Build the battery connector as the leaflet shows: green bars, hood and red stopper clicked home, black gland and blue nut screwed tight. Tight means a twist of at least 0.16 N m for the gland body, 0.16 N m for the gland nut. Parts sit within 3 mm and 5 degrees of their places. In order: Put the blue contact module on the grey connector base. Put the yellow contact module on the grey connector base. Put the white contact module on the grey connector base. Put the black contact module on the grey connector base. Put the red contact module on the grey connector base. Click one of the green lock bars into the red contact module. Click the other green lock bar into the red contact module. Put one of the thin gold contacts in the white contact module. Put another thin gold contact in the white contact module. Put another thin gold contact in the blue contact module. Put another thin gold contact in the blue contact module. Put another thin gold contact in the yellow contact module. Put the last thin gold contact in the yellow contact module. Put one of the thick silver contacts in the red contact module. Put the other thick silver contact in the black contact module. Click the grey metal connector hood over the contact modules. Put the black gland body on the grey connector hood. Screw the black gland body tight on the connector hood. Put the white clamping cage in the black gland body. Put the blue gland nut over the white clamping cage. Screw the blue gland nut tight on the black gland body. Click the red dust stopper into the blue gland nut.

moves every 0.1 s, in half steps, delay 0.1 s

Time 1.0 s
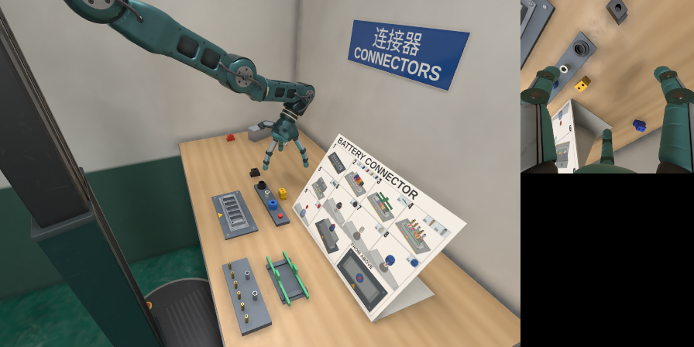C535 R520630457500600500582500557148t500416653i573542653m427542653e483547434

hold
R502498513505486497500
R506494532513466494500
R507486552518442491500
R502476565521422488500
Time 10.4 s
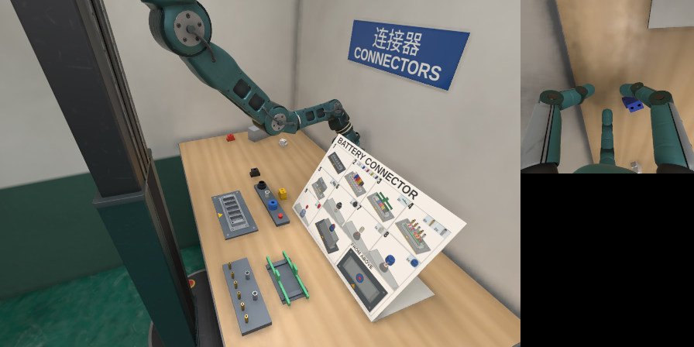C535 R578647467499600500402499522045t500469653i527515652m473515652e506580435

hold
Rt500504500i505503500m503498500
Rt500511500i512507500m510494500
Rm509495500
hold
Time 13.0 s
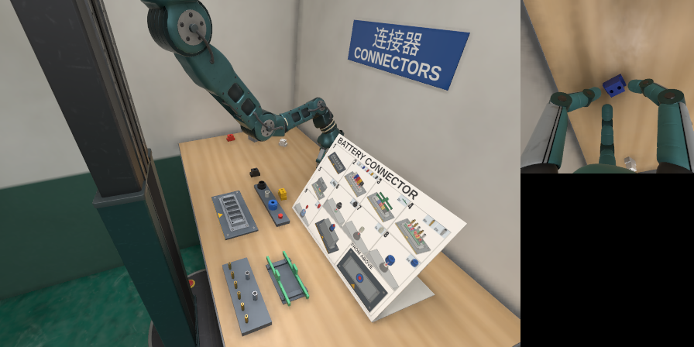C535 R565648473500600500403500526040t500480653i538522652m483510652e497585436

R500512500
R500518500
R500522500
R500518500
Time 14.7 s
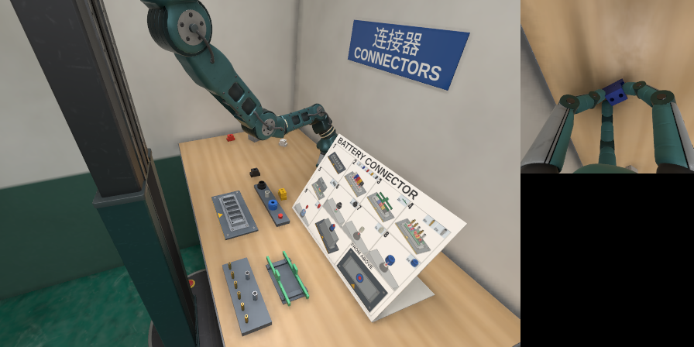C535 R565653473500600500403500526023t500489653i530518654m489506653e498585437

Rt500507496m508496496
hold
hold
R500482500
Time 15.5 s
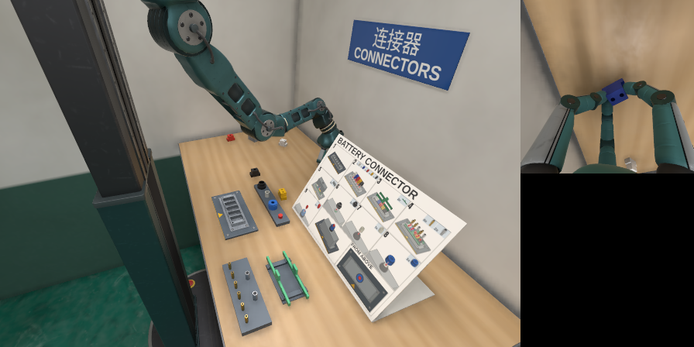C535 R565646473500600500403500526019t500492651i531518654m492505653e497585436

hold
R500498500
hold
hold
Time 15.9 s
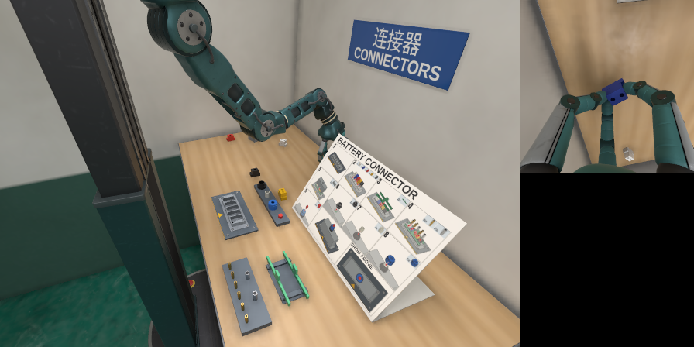C535 R565639473500600500403500526019t500492651i531518654m492505653e497585436

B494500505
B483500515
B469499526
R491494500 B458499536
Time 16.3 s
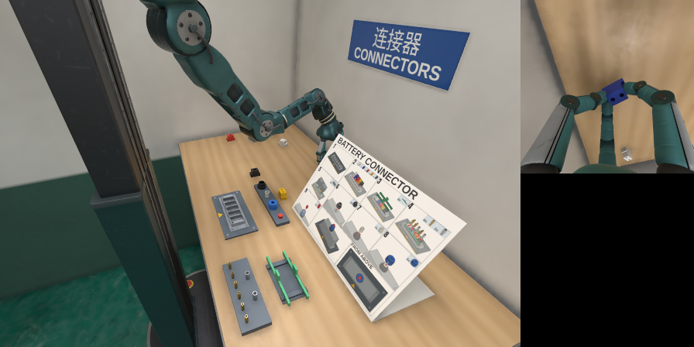C535 R562640475500600500403500524019t500492651i531518654m492504653e494585436

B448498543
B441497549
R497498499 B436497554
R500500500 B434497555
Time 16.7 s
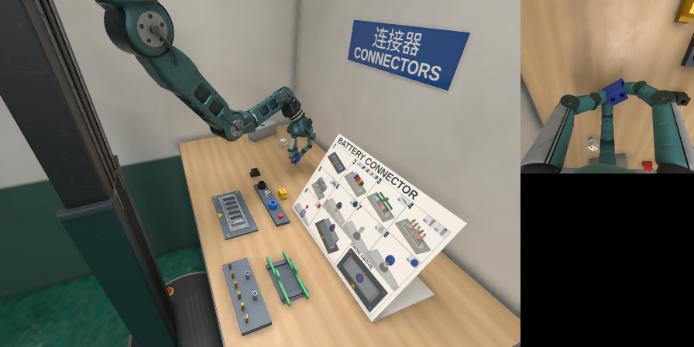C535 R532639483500600500401500512019t500492651i531518654m492505653e469585437

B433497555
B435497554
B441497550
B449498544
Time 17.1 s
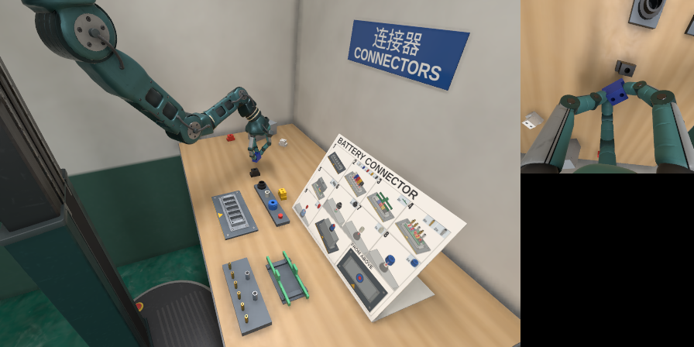C535 R491639488500600500400500496019t500492651i531518654m492505653e437585432

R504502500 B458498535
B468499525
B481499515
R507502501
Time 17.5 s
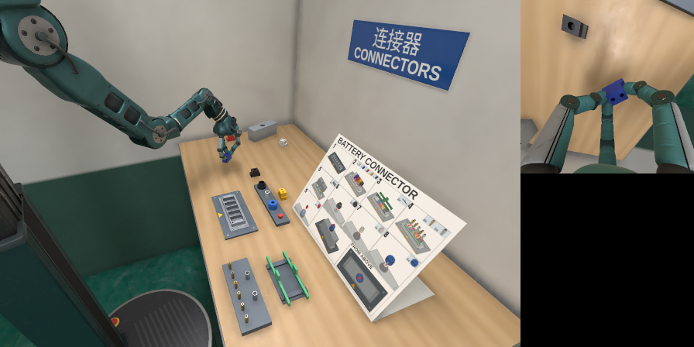C535 R463639487501600500401501485019t500492651i531518654m492505653e415585426

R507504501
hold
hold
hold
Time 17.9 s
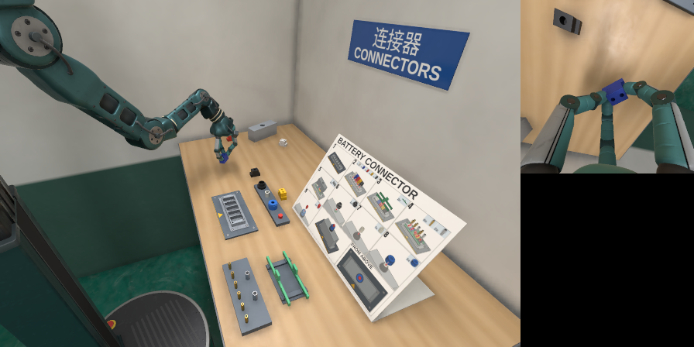C535 R461639486500600500401500484019t500492651i531518654m492505653e414585425

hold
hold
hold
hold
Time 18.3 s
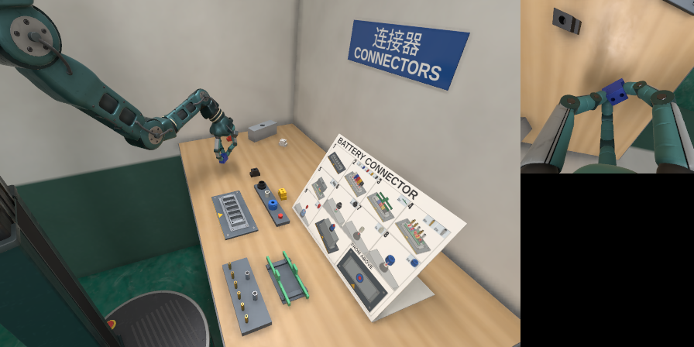C535 R461639486500600500401500484019t500492651i531518654m492504653e414585425

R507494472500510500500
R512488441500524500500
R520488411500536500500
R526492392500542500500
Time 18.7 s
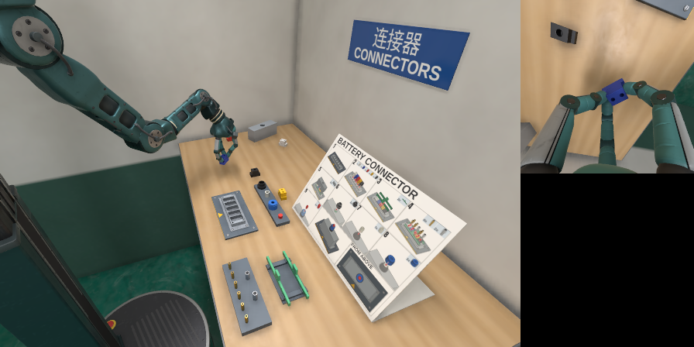C535 R462638481500600500400500492019t500492651i531518654m492504653e413587421

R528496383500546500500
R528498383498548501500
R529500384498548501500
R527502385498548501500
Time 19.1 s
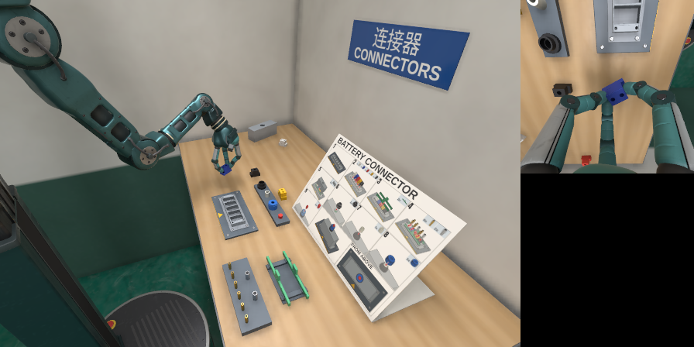C535 R468637457500600501403500524019t500492651i531518654m492504653e413593409

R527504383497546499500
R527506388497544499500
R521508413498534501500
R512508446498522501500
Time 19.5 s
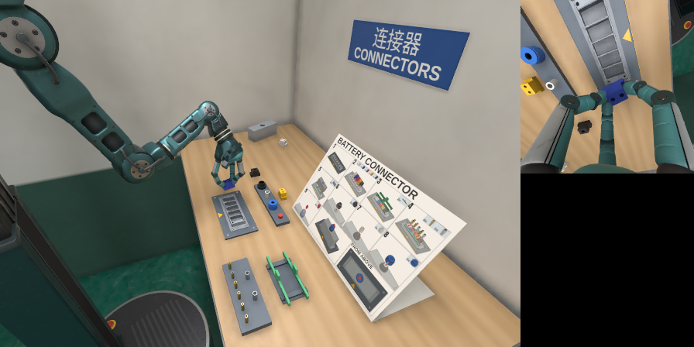C535 R473638433501600500417500555019t500492651i531518654m492504653e412597399

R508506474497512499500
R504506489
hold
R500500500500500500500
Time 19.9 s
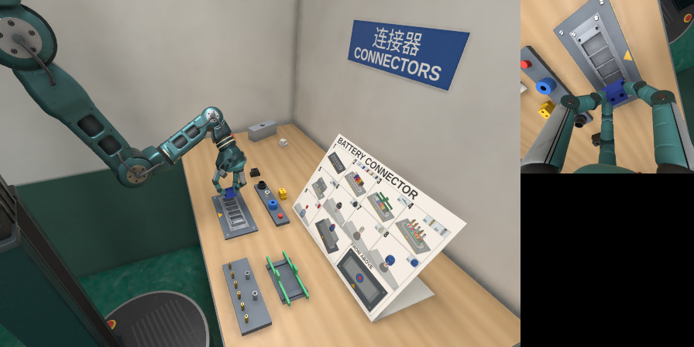C535 R475639426500600499423501564019t500492651i531518654m492504653e412597397

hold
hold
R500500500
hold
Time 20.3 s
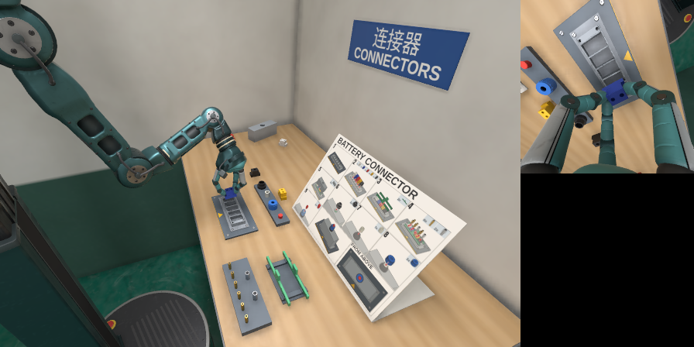C535 R475639425500600499423501564019t500492651i531518654m492504653e412597397

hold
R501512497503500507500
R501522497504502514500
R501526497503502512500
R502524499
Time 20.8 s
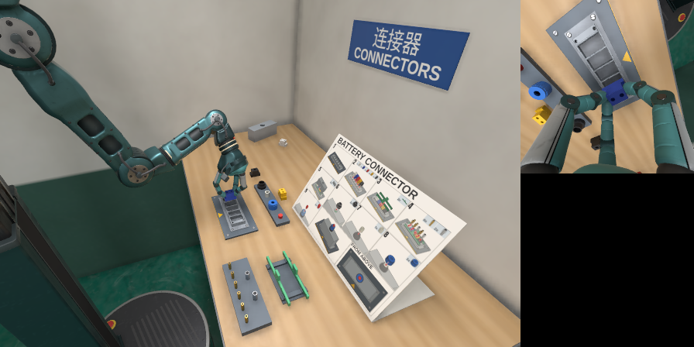C535 R475642425494600501424495565019t500492651i531518654m492504653e413597397

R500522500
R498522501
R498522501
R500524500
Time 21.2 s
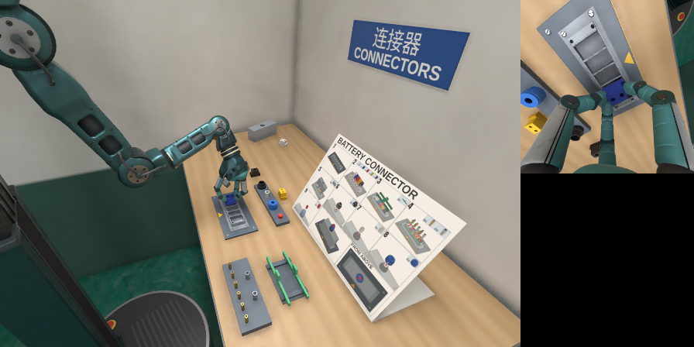C535 R475647425493600502424494565019t500492651i531518654m492504653e413597396

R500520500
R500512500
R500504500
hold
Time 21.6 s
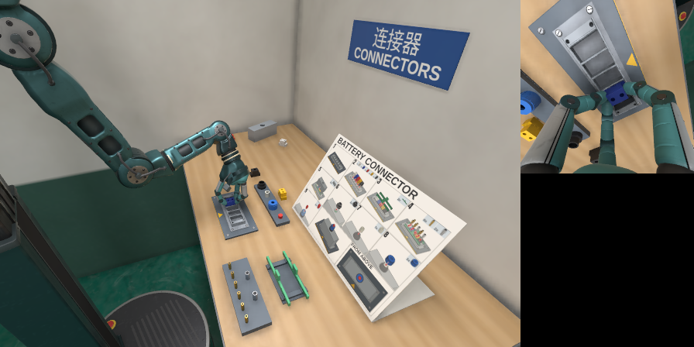C535 R475650425493600502424494565019t500492651i531518654m492504652e413597396

hold
Rt500494499i507504500m496503500
Ri508504500
Ri508505500
Rt500492500i506504500m496503500
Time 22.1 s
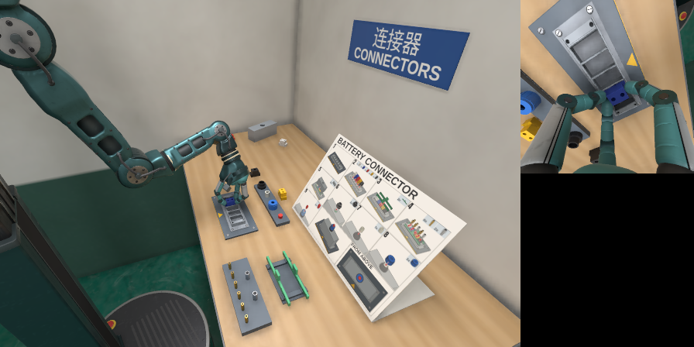C535 R475650425494600502424494565026t500488650i535520654m490506652e413597396

Rt500495501i501501500m496503500
Rt500497501m495503500
Rt500499501
Rt500499501i499499499
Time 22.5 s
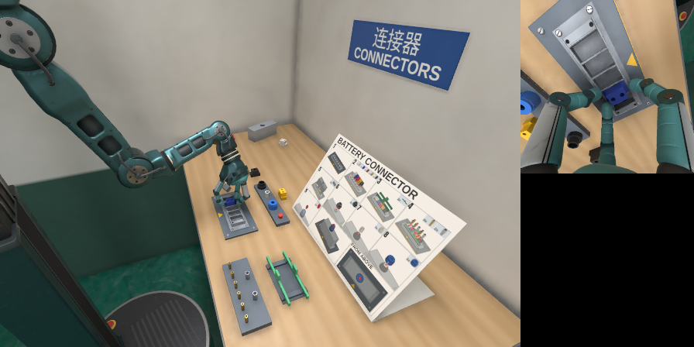C535 R475650425494600502424494565037t500481651i539523654m486508652e413597396

Rt500499502
Rt500498502
Rt500498503
Rt500497502
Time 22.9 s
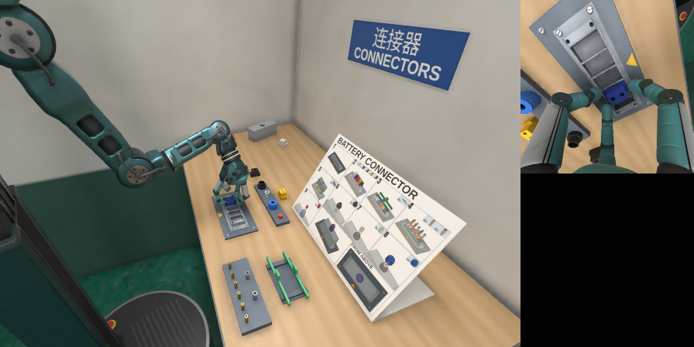C535 R475650425494600502424494565038t500481652i538522653m484510652e413597396

R500500500
R500492500t500496500
R500480500t500496499
R500464500t500499499
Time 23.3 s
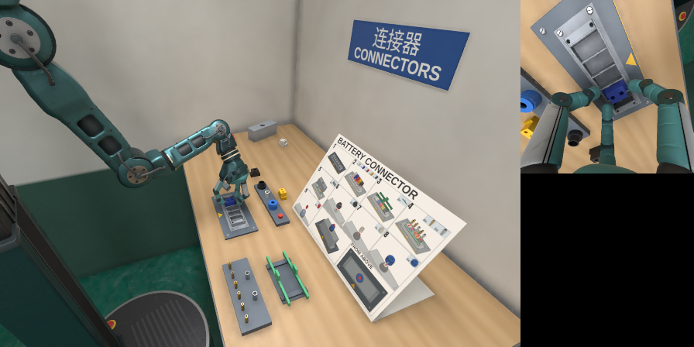C535 R475649425494600502424494565040t500479653i538522653m484510652e413597396

R500456500t500501500
R500468500t500502500
Rt500502500
hold
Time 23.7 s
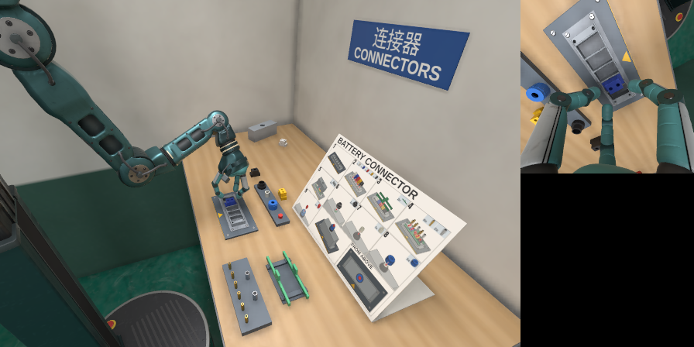C535 R475642425494600502424494565039t500479653i538522653m484510652e414597397

hold
B500500504
B502500514
B504500530
R499500503 B506500547
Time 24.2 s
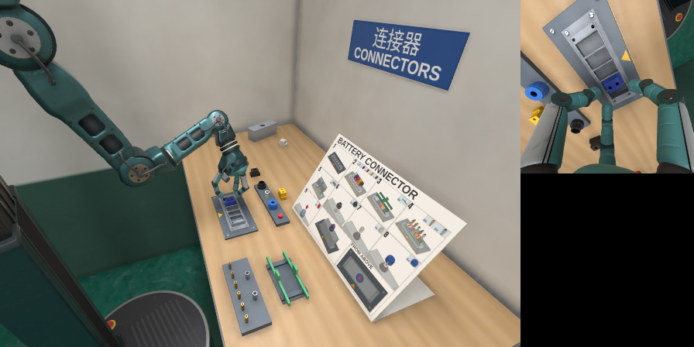C535 R475642426493600502423494564039t500480653i538522653m484510652e414597397

B507500561
B508501570
R498500501 B509501576
R498500501 B509501577
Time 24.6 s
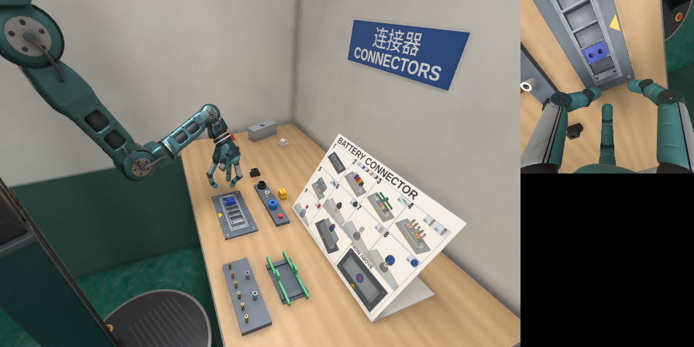C535 R466642443493600501414494551039t500480653i538522653m484510652e410597405

B509501576
B509501569
B508500559
B507500547
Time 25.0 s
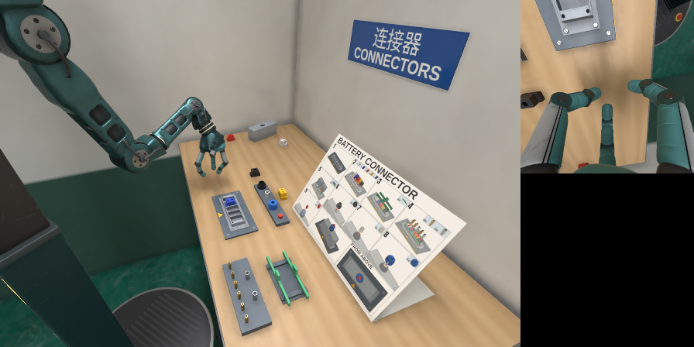C535 R451642463493600499405494532039t500480653i538522653m484510652e404597414

R501500497 B504500532
B502500515
R503500496
hold
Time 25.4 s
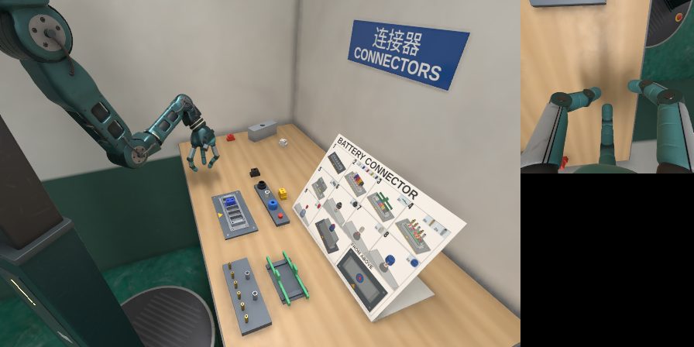C535 R442642471494600498403494522039t500480653i538522653m483510652e401597417

hold
hold
hold
hold
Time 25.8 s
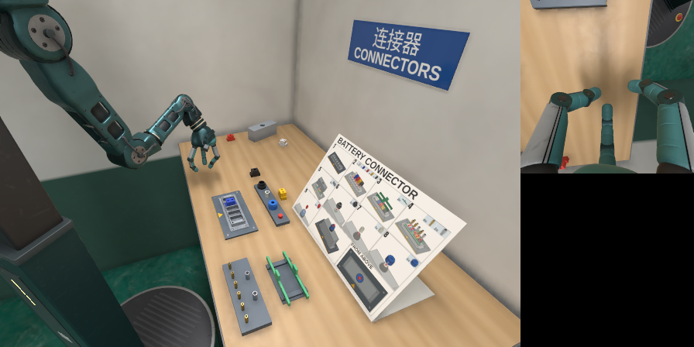C535 R443642470493600498403494523039t500480653i538522653m483510652e401597417

hold
R529494486t500489500i488493500m490506501
R561492471
R595492457501502497500m491505500
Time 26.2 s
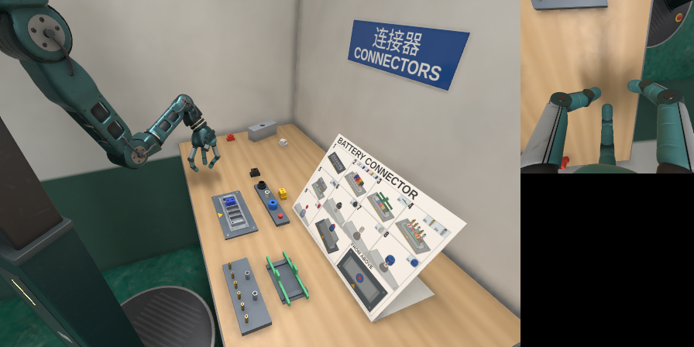C535 R444642470494600498403494523040t500478653i536521653m482510652e402597417

R613496449
R622500444500502496500
R622502444500502496500
R622504444500502496500
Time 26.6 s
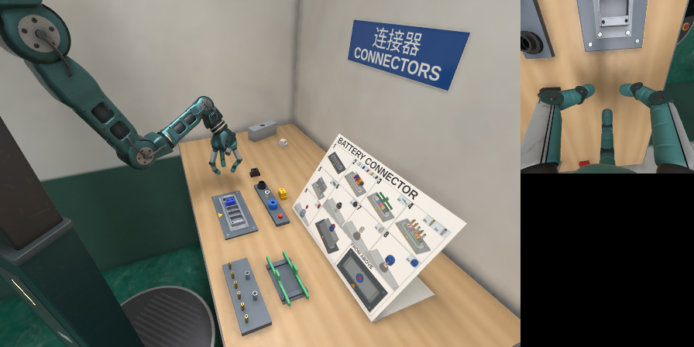C535 R467641459495600499403495524045t500469653i526515653m473515652e410596416

R621506443500502496500
R621508443500502496500
R622510444502502495500
R622512444502502495500
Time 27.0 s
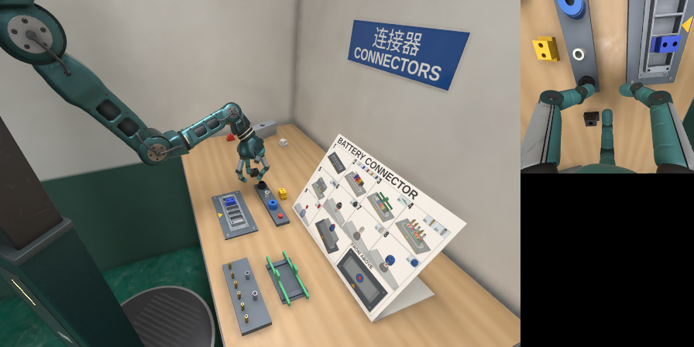C535 R492642447497600499403497525045t500469653i526515653m473516652e423591415

R617516447500502496500
R589516460
R555516476
R524512491501500497500
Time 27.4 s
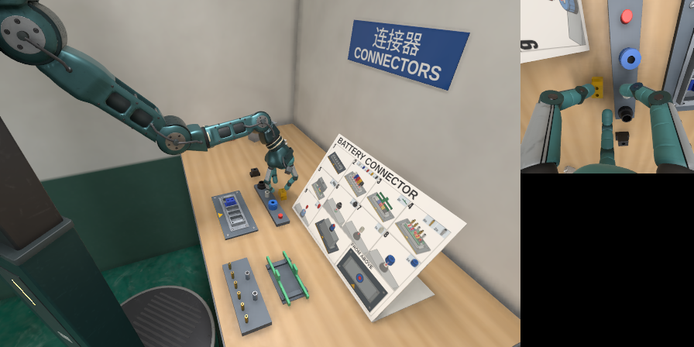C535 R515645436498600500404498527045t500469653i526515653m473516652e439582414

R510508498
hold
hold
hold
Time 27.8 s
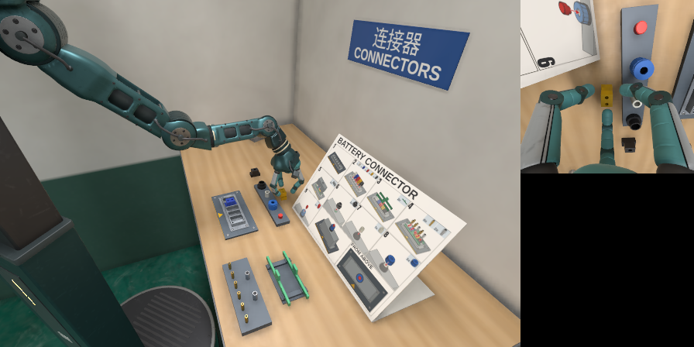C535 R519647435499600500404499526045t500469653i526515653m473516652e442579414

hold
Rt500508500i495497500m493504500
hold
Rt500508500i495497500m493504500
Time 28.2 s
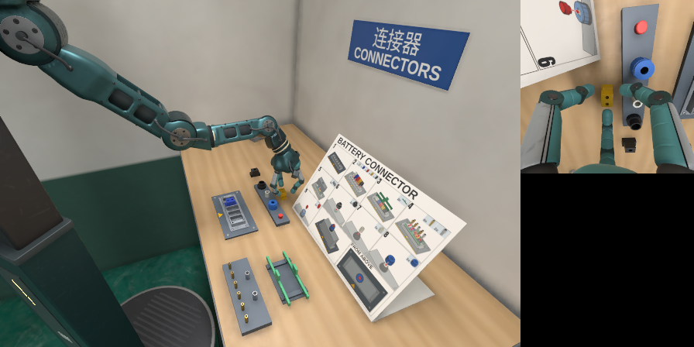C535 R519647435499600500404499526044t500471653i525515653m472516652e442579414

Rt500505500i494497500m493504500
hold
hold
hold
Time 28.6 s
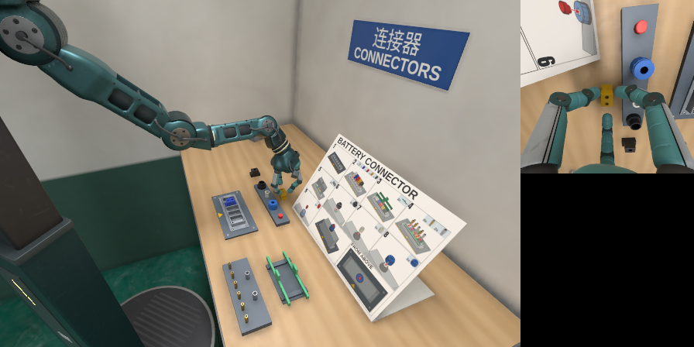C535 R519647435499600500404499527040t500479653i519511653m463521652e442579414

hold
hold
R500504500499500498500
R501508502
R499510503
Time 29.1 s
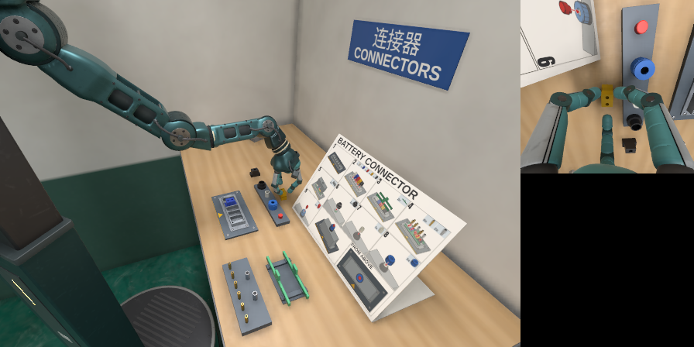C535 R519648435500600500404500527040t500480653i517510653m462522652e442579414

R500510500
R500518500
R500522500
R500518500
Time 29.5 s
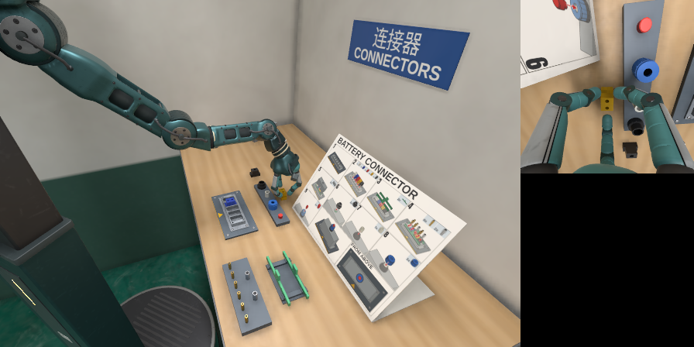C535 R519651435500600500404500527040t500480653i517510653m462522652e442579415

R500510500
R500504500
R500502500
hold
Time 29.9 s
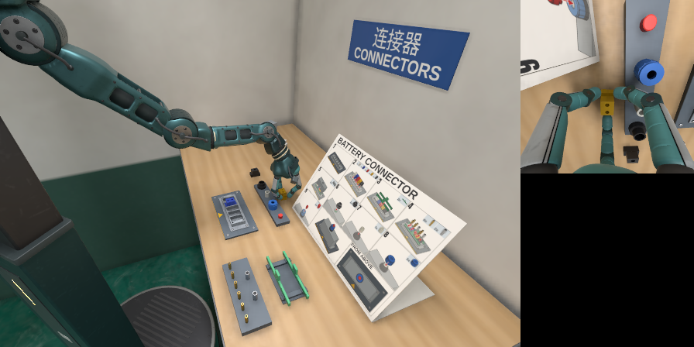C535 R519653435500600500404500527040t500480653i517510653m462522652e443578415

hold
Rt500506501i496497501m507496500
hold
Rt500507500i496497500m507496500
Rt500506499i494496499m507496500
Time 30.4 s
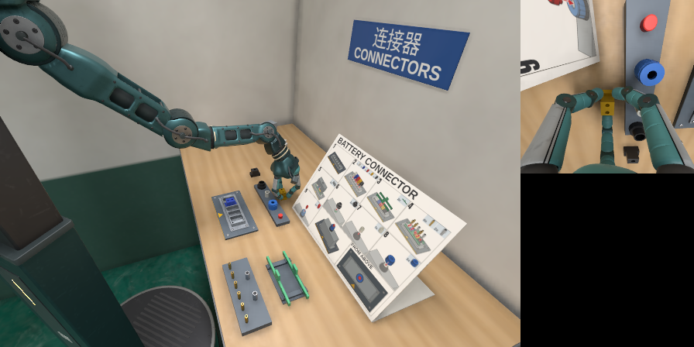C535 R519653435500600500404500527030t500485654i514508654m467519653e443578415

hold
Rt500505498m507496499
Rt500506498i496498499m508496499
Rt500508496i495497497m508495498
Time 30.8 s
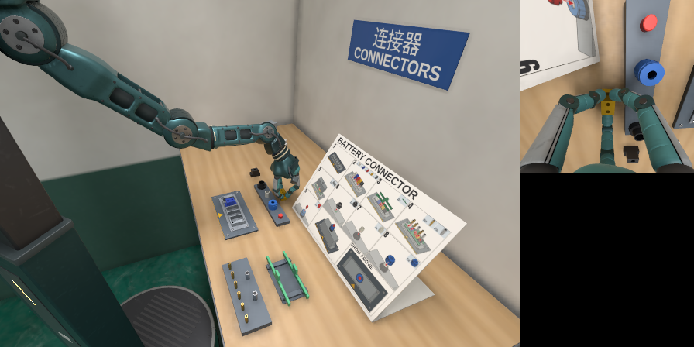C535 R519653435500600500404500527023t500488653i511506653m469518653e443578415

Rt500508496i494496497m509495498
Rt500508496i494496496m510494497
hold
hold
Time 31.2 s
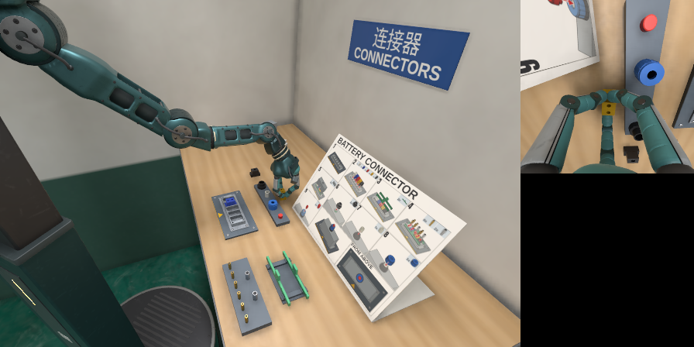C535 R519653435500600500404500527019t500491652i507504652m469518654e443578415

R500486500
R497472504
R491472522500496500500
R480482543500490500500
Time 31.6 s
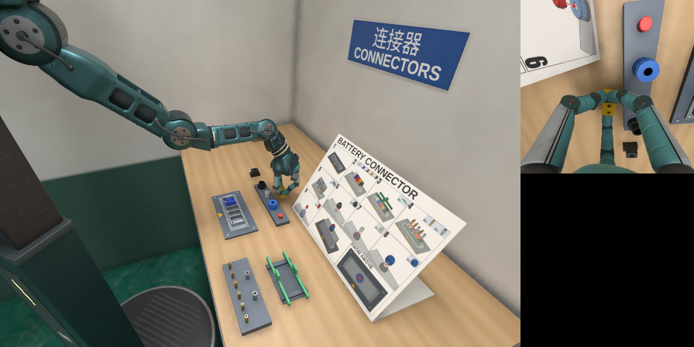C535 R518649436500600500404500526019t500491652i507504651m469518654e442579415

R470492567500484500500
R465500581500482500500
R471504569500484500500
R481504544500490500500
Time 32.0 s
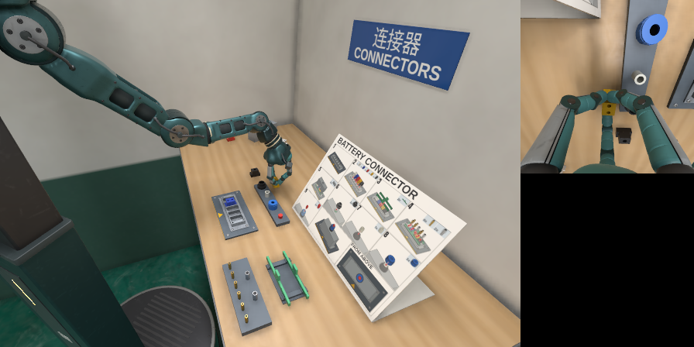C535 R512648450500600500401500516019t500491652i507504651m469518654e439580419

R491504522500494500500
R497504508
hold
hold
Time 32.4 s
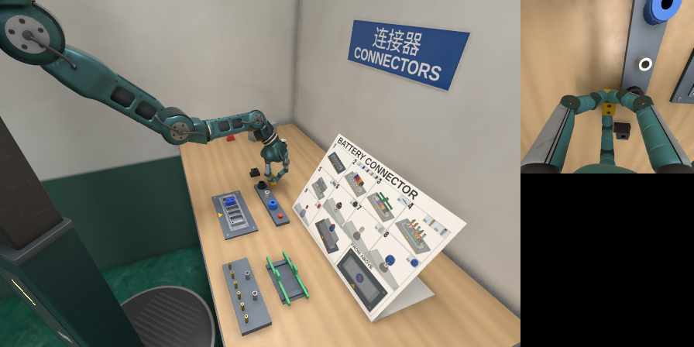C535 R511649454500600499401501512019t500491652i507504651m469518654e438579422

hold
B503500499
B512500495
B525500489
B538499484
